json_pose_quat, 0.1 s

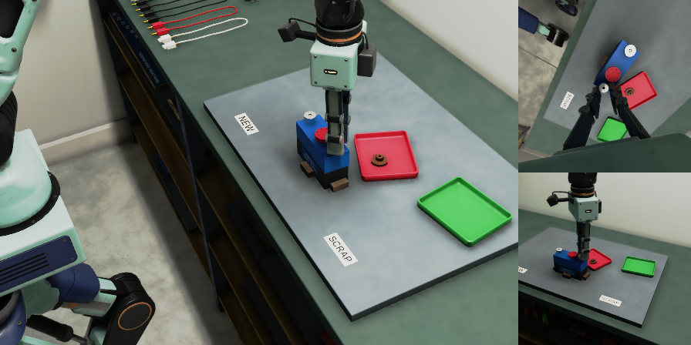R 517 -148 116, 0 0 -100, 73 69 1, 20. Base. Camera 78 -808 761, 31 68 -67, 88 -47 -7
{"arm": {"position": [0.517, -0.148, 0.116], "rotation": [0.001, 0.396, 0.918, 0.003], "gripper": 0.020}, "base": [0.000, 0.000, 0.000]}

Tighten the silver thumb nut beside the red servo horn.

{"arm": {"position": [0.516, -0.149, 0.116], "rotation": [0.001, 0.412, 0.911, 0.003], "gripper": 0.015}}
